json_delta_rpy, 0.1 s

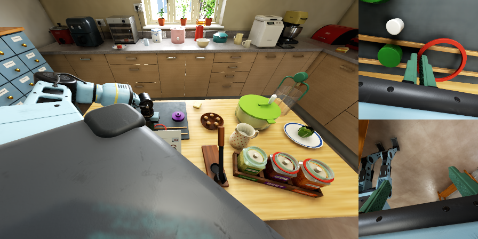R 285 -460 351, -23 0 -97, 0 -100 0, 110. L 345 502 42, 0 0 -100, 64 -77 0, 7. Base. Head 42 46. Camera 103 54 620, 52 46 -72, 67 -74 0

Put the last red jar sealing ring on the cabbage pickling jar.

{"left": {"position": {"x": 1.2, "y": -4.0, "z": 17.2}, "rotation": {"roll": 0.0, "pitch": 0.0, "yaw": 0.2}, "grip": 0.00}}
